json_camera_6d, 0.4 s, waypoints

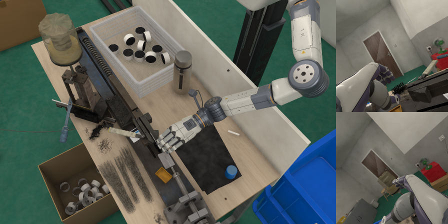R -211 -446 1112, 25 86 -45, -96 17 -22, 96, tips 15 -12 123, 21 106 124, 4 106 125, -13 107 122, -28 104 102. L -12 110 1134, -61 63 49, 57 -9 82, 37, tips 15 -21 124, 21 -73 125, 4 -73 125, -12 -74 122, -27 -75 109. Camera 1163, 1 -55 -84
{"right": {"position": [-0.211, -0.446, 1.112], "rotation": [0.114, -0.486, -0.867, -0.961, 0.168, -0.220], "gripper": 0.096, "thumb": [0.015, -0.012, 0.123], "index": [0.021, 0.106, 0.124], "middle": [0.004, 0.106, 0.125], "ring": [-0.013, 0.107, 0.122], "little": [-0.028, 0.104, 0.102]}, "left": {"position": [-0.012, 0.110, 1.134], "rotation": [-0.559, -0.774, 0.297, 0.566, -0.095, 0.819], "gripper": 0.037, "thumb": [0.015, -0.021, 0.124], "index": [0.021, -0.073, 0.125], "middle": [0.004, -0.073, 0.125], "ring": [-0.012, -0.074, 0.122], "little": [-0.027, -0.075, 0.109]}}

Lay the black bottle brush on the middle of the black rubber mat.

{"right": {"position": [-0.211, -0.446, 1.112], "rotation": [0.114, -0.486, -0.867, -0.961, 0.168, -0.220], "gripper": 0.096, "thumb": [0.015, -0.012, 0.123], "index": [0.021, 0.106, 0.124], "middle": [0.004, 0.106, 0.125], "ring": [-0.013, 0.107, 0.122], "little": [-0.028, 0.104, 0.102]}, "left": {"position": [-0.015, 0.115, 1.138], "rotation": [-0.560, -0.771, 0.304, 0.567, -0.090, 0.819], "gripper": 0.037, "thumb": [0.015, -0.020, 0.124], "index": [0.021, -0.073, 0.125], "middle": [0.004, -0.073, 0.125], "ring": [-0.012, -0.073, 0.122], "little": [-0.027, -0.075, 0.109]}}
